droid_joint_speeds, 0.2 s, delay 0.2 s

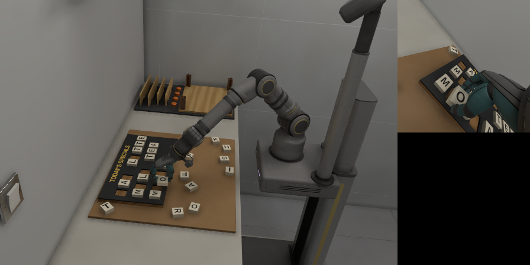R joints -26 38 5 90 -47 25 64, 553 247 76, -1 0 -100, 100 7 -1, 34, tips 13 16 105, 18 62 105, 3 63 105. Torso joints 575. Base. Camera 394 1312 939, 3 -86 -52, -100 -7 6

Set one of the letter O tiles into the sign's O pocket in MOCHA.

[-0.09, 0.14, -0.11, -0.06, -0.07, -0.05, 0.15, 0.76, 0.000, 0.000, 0.000, 0.000, 0.000, 0.000, 0.000, 0.000, 0.000, 0.000, 0.000, 0.000, 0.00]
